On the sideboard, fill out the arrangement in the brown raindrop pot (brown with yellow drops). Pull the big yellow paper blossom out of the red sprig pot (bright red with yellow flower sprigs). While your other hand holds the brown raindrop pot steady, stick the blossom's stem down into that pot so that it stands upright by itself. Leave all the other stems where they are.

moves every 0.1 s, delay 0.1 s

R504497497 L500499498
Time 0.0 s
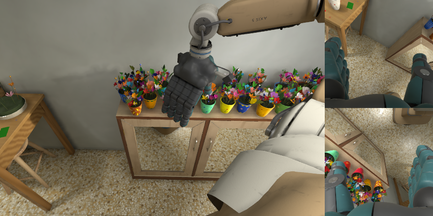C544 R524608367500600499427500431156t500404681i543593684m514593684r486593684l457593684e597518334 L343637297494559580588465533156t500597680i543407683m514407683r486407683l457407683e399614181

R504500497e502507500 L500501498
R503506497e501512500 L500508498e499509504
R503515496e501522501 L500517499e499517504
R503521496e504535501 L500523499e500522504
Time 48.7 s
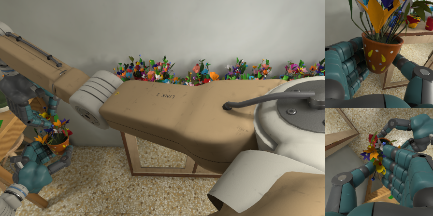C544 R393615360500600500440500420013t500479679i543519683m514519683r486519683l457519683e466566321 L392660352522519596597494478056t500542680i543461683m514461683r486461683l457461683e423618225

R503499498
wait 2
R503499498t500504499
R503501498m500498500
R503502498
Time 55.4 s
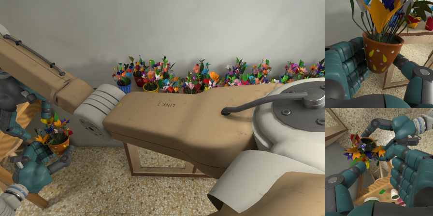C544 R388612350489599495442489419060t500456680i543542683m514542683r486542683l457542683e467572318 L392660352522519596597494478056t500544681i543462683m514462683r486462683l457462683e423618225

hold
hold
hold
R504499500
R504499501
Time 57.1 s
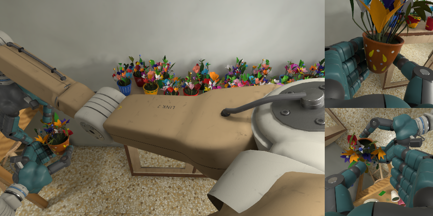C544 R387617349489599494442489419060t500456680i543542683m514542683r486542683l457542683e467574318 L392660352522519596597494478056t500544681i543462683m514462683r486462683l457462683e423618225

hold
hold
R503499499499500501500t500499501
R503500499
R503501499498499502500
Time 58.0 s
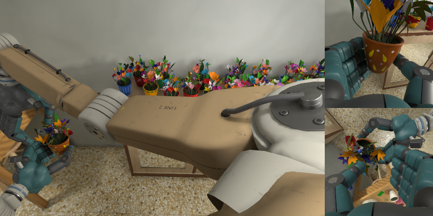C544 R387619349486599491443485419061t500455681i543542683m514542683r486542683l457542683e469575318 L392660352522519596597494478056t500544681i543462683m514462683r486462683l457462683e423618225

hold
hold
Rt500500499
R503497498
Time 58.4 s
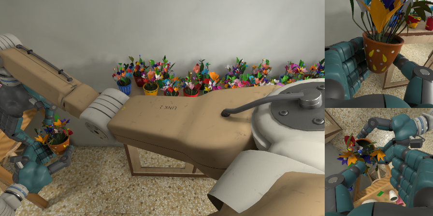C544 R387619349485598490443484420061t500455681i543542683m514542683r486542683l457542683e469575319 L392660352522519596597494478056t500544681i543462683m514462683r486462683l457462683e423618225

R504490499
R504481500
R505473501
R506469502
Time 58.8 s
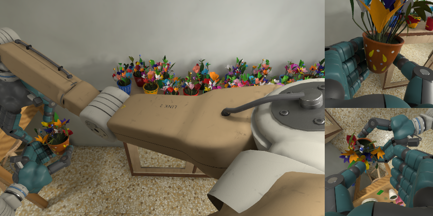C544 R388612350485598490443484420061t500455680i543542683m514542683r486542683l457542683e469574320 L392660352522519596597494478056t500544681i543462683m514462683r486462683l457462683e423618225

R508465507498505503500
R509462511496511506500t500497500i500503500m500503500r500503500l500503500 L502497498
R512470515494517509500t500491500i500509500m500509500r500509500l500509500 L507497494502500498500
R514480516492520511500t500486500i500514500m500514500r500514500l500514500 L512498490503501497500
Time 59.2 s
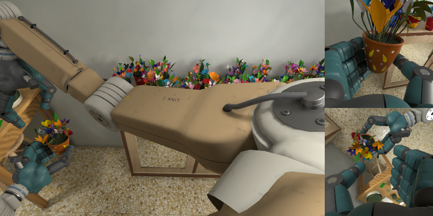C544 R391598354475596489433475430065t500453680i543545683m514545683r486545683l457545683e473573326 L393660352523518596597493478056t500544681i543462683m514462683r486462683l457462683e424619224

R516488515490521512500t500483500i500516500m500516500r500516500l500516500 L515499488504501497500
R518491514489521511500 L515498488504500497500
R520495511488521510500 L516499487504500496500
R522498508487521509500 L515499487504501496500
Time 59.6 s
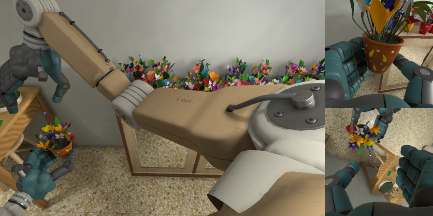C544 R397594360458589486422456455093t500440680i543559683m514559683r486559683l457559683e483579332 L398660347524513596597490477056t500544681i543462683m514462683r486462683l457462683e427621221

R523502505485520508500 L515499488504501496500
R524506503484520506500 L514499488504500496500
R525512501483519504500 L514499488503500496500
R524517500482518503500 L512499489503501497500
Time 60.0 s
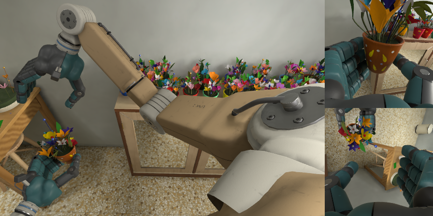C544 R406596362443580482420441492097t500437680i543560683m514560683r486560683l457560683e499590336 L403661342525506597596486476056t500544681i543462683m514462683r486462683l457462683e432624216

R523522501482518501500 L507498493
R522527501481518500500 L502498497501500499500t500483497i500507499m500507499r500508499
R520531502481517500500
R519533503481517500500
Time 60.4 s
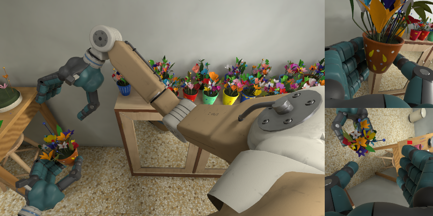C544 R416607363436573477424442531097t500437680i543560683m514560683r486560683l457560683e514599336 L406661340525503597596484476056t500544681i543462683m514462683r486462683l457462683e435625215

R518532504482518500500
R518532504483518500500
R517528503483519501500
R515525501483519503500
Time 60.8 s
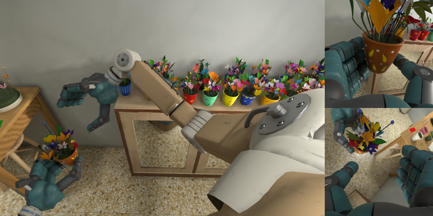C544 R424623366428565477440457568098t500437680i543560683m514560683r486560683l457560683e532609330 L405661340525503597596484476056t500544681i543462683m514462683r486462683l457462683e434625215

R514523498484519504500
R513522493484519504500
R509521481484519503500
R505520470483518503500
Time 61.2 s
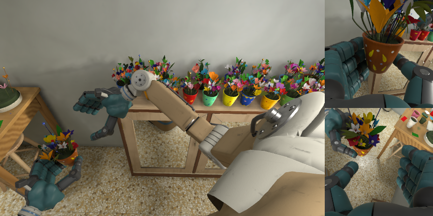C544 R429632364419556483462473588098t500437680i543560683m514560683r486560683l457560683e541614323 L405661340525503597596484476056t500544681i543462683m514462683r486462683l457462683e434625215

R502516460483517503500
R500512457485516502500
R499506465489512501500
R499502476492507501500
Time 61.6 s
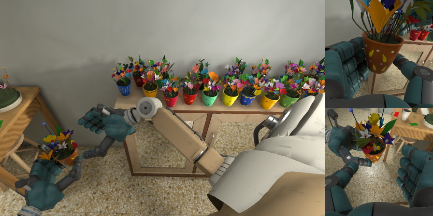C544 R429639348413549493489496599098t500437680i543560683m514560683r486560683l457560683e546626298 L405661340525503597596484476056t500544681i543462683m514462683r486462683l457462683e434625215

R500500488495503501500 L501498499
hold
hold
R500498499
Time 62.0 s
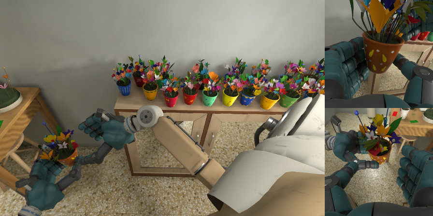C544 R429639345413548493492500600098t500437680i543560683m514560683r486560683l457560683e546627294 L405661340525503597596484476056t500544681i543462683m514462683r486462683l457462683e434625215

hold
hold
R499498498
R498499498 L499498499
R498499498
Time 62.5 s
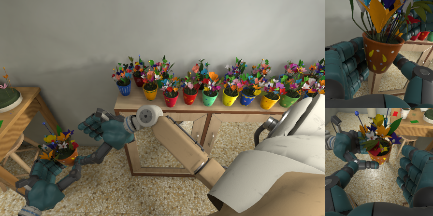C544 R429639345413548493492500600098t500437680i543560683m514560683r486560683l457560683e546627294 L405661340525503597596484476056t500544681i543462683m514462683r486462683l457462683e434625215

hold
hold
R493502497
R485506497
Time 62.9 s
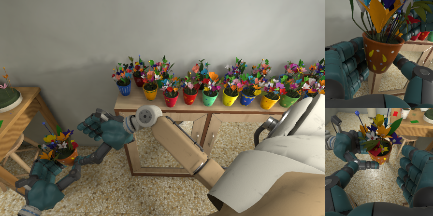C544 R428639345413548493492500600098t500437680i543560683m514560683r486560683l457560683e545627294 L405661340525503597596484476056t500544681i543462683m514462683r486462683l457462683e434625215

R477510496
R472514496501501499500
R472514496
R476512496
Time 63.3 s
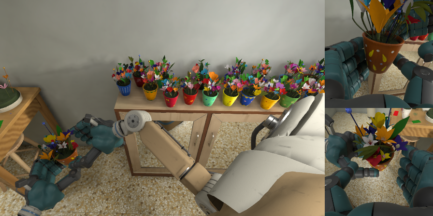C544 R416646344413549493492500600098t500437680i543560683m514560683r486560683l457560683e533628291 L405661341525503597596484476056t500544681i543462683m514462683r486462683l457462683e434625215

R481509497
R486507497t500503500i500497500m500497500r500497500l500497500
R488505497t500504500i500498500m500498500r500498500l500498500
R490505498t500503500i500498500m500498500r500498500l500498500
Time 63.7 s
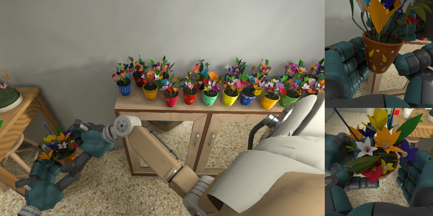C544 R409650343413549493492500600096t500438680i543559683m514559683r486559683l457559683e527628290 L405661340525503597596484476056t500544681i543462683m514462683r486462683l457462683e434625215

R494502498t500505500i500498500m500498500r500498500l500498500
Rt500501500i500499500m500499500r500499500l500499500
hold
Rt500503500i500497500m500497500r500497500l500497500
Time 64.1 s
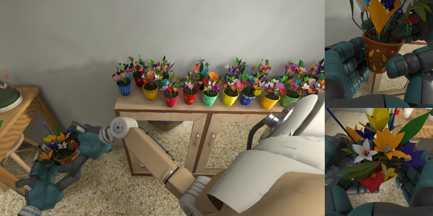C544 R407651343413549494493499600091t500441680i543558683m514558683r486558683l457558683e525627289 L405661340525503597596484476056t500544681i543462683m514462683r486462683l457462683e434625215

Rt500509500i500491500m500491500r500491500l500491500
Rt500513500i500488500m500488500r500488500l500488500
Rt500513500i500488500m500488500r500488500l500488500
Rt500512500i500488500m500488500r500488500l500488500
Rt500502500i500499500m500500501r500499500l500499500
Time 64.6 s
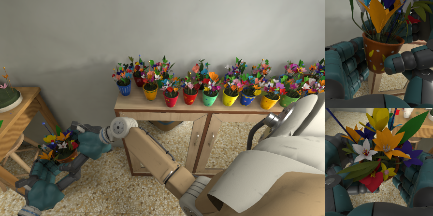C544 R407651343413549494493500600072t500450680i543547683m514547683r486547683l457547683e525627289 L405661340525503597596484476056t500544681i543462683m514462683r486462683l457462683e434625215

Rt500504500i500500499m500500499r500500499l500500499 L501498499
Rt500510498i500498499m500499499r500498499l500498499
Rt500513498i500495499m500495499r500495499l500495499
hold
Rt500513499i500493500m500493500r500493500l500493500
hold
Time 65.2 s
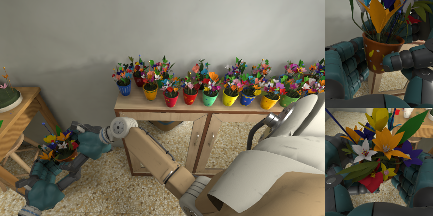C544 R407651343413549494493500600066t500453680i543545683m514545683r486545683l457545683e525627289 L405661340525503597596484476056t500544681i543462683m514462683r486462683l457462683e434625215

hold
Rt500514498
hold
R501498500
hold
R501498500
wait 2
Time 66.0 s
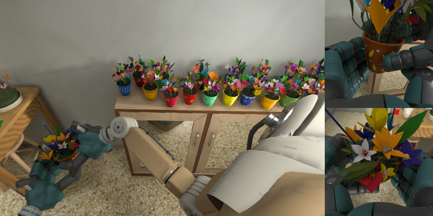C544 R407651343413549494493500600066t500453680i543545684m514545684r486545684l457545684e525627290 L405661341525503597596484476057t500544681i543462683m514462683r486462683l457462683e434625215

Lt500491498i500504499m500504499r500504499l500503499
Lt500501500i500501500m500501500r500501500l500501500
Li500499500m500499500r500499500l500499500
Lt500501500i500498500m500498500r500498500l500498500
Lt500501500i500497500m500497500r500497500l500497500
Lt500502500i500497500m500497500r500497500l500497500
Lt500509500i500491500m500491500r500491500l500491500
Lt500516499i500486500m500486500r500486500l500486500
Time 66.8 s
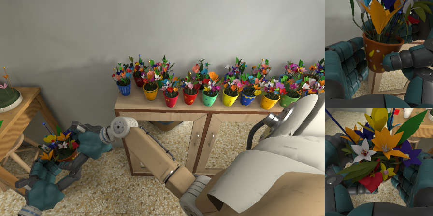C544 R407651343413549494493500600066t500453680i543545684m514545684r486545684l457545684e525627290 L405661340525503597596484476062t500547681i543458683m514458683r486458683l457458683e434625215

Li500486500m500486500r500486500l500486500
Lt500509500i500490500m500490500r500490500l500490500
Lt500504500
hold
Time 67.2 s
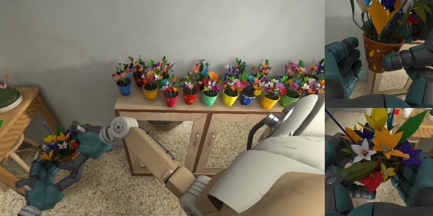C544 R407651343413549494493499600066t500453680i543545684m514545684r486545684l457545684e525627290 L405661340525503597596484476090t500560680i543444684m514444684r486444684l457444684e434625215

L500498494
L498498486
R501498503500501500500 L495498476
R502498511500505500500 L493497469
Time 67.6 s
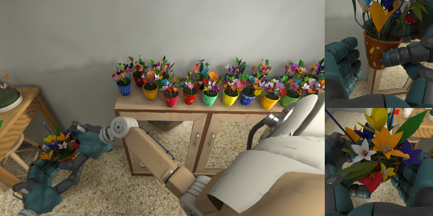C544 R407651343413549494493500600066t500453680i543545684m514545684r486545684l457545684e525627290 L404661336525503597596484476091t500560680i543443684m514443684r486443684l457443684e435626213

R504499521501509500500 L492496465
R506500530501513500500 L491495464
R508500537500516500500 L490495465
R510500541500518500500 L490495465
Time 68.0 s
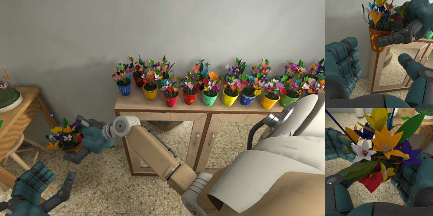C544 R409652355413549507508500600066t500453680i543545684m514545684r486545684l457545684e526627292 L400660322525504597596484476091t500560680i543443684m514443684r486443684l457443684e436628202

R512500542501518500500 L490494466
R515500542501519500500 L490494466
R516500541501519500500 L492494470
R517500541501519500500 L493495476
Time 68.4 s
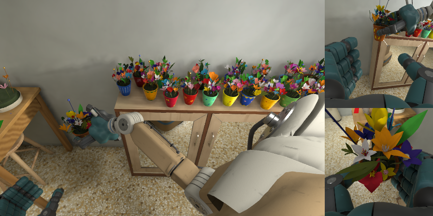C544 R415652373418549530534500594066t500453680i543545684m514545684r486545684l457545684e529626296 L395658307525504597596484476091t500560680i543443684m514443684r486443684l457443684e435629189

R519500540501519500500 L496496485
R520500540501519500500 L499498494
R520500539501519500500
R521500538501519499500
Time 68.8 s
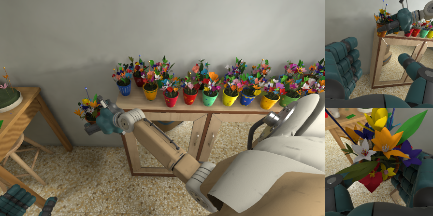C544 R423653391429549550558500582066t500453680i543545684m514545684r486545684l457545684e530625299 L393658302525503597596484476091t500560680i543443684m514443684r486443684l457443684e433628184

R522499536501519499500
R522499534501519500500
R522499532501519500500
R523500531501519499500
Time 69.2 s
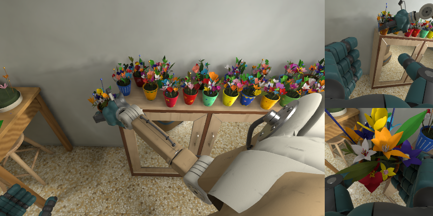C544 R432654407445549567577500563066t500453680i543545684m514545684r486545684l457545684e528624303 L393657302525503597596484476091t500560680i543443684m514443684r486443684l457443684e433628184

R523499530501519499500
R523499528501519500500
R523499525501520500500
R523499523501519499500
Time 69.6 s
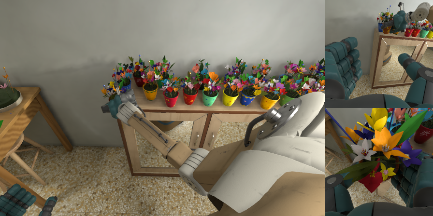C544 R443656422468549581593500537066t500453680i543545684m514545684r486545684l457545684e524621309 L393657302525503597596484476091t500560680i543443684m514443684r486443684l457443684e433628184

R523499521501519499500
R523499519501519499500
R522499516501518500500
R521500513500517500500
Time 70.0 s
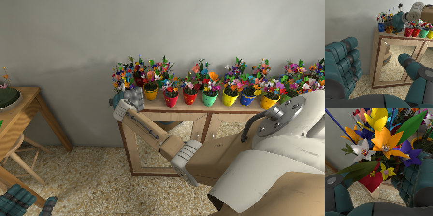C544 R452656430488549587599500514066t500453680i543545684m514545684r486545684l457545684e520618313 L393657302525503597596484476091t500560680i543443684m514443684r486443684l457443684e434628184

R517504509500514499500
R510508504501508499500
R505509500
R502504498500501500500
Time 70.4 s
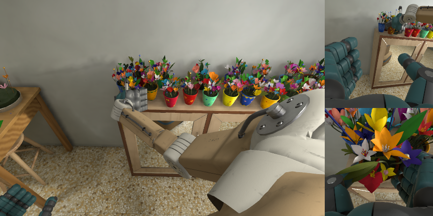C544 R458661433502548588600499498066t500453680i543545684m514545684r486545684l457545684e515615317 L394658302525503597596484476091t500560680i543443684m514443684r486443684l457443684e434628183

hold
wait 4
L500499499
hold
hold
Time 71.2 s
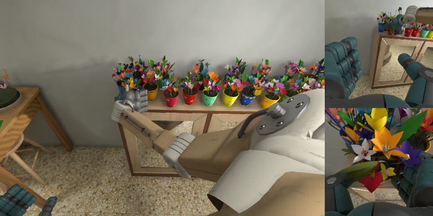C544 R458661433503549587600499497066t500453680i543545684m514545684r486545684l457545684e514614317 L393658302525503597596484476091t500560680i543443684m514443684r486443684l457443684e433628184

hold
R501498499
R501501499
R501503498
R500503498
R500503498
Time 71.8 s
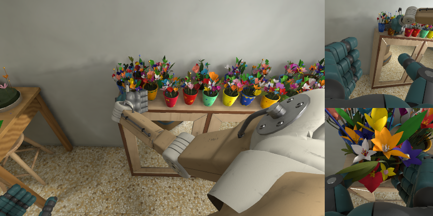C544 R458662433503548587600499497066t500453680i543545684m514545684r486545684l457545684e514614317 L393658302525503597596484476091t500560680i543443684m514443684r486443684l457443684e433628184

R501504498
R501498499500500500500
hold
R501498499
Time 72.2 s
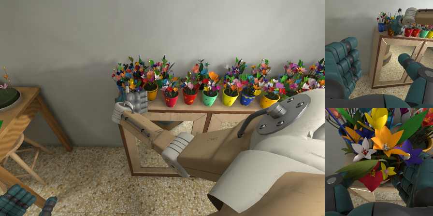C544 R458663434502548588600500497066t500453680i543545684m514545684r486545684l457545684e513614317 L393658302525503597596484476091t500560680i543443684m514443684r486443684l457443684e433628184

hold
hold
hold
Rt500511499m500495499r500495499l500495499
R501498498t500505500i500498500m500498500r500498500l500498500
